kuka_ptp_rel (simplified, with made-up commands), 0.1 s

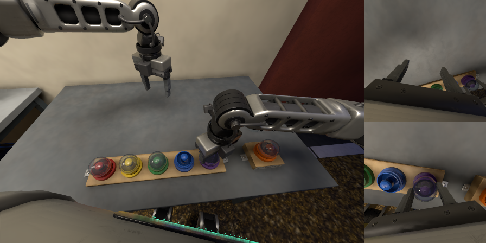R joints 76 27 -88 125 -103 94 61, 296 -50 54, 0 0 -100, 61 -79 0, 58. L joints 110 38 -108 95 -74 83 36, 469 170 157, 0 0 -100, -30 -95 1, 80. Torso joints 412. Base. Head 10 51. Camera 115 13 430, 62 11 -77, 18 -98 0

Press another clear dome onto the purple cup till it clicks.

R: PTP_REL {A1 -0.23, A2 -0.01, A3 -0.23, A4 -0.14, A5 -0.36, A6 -0.19, A7 -0.10}
R: GRIP(48.8)
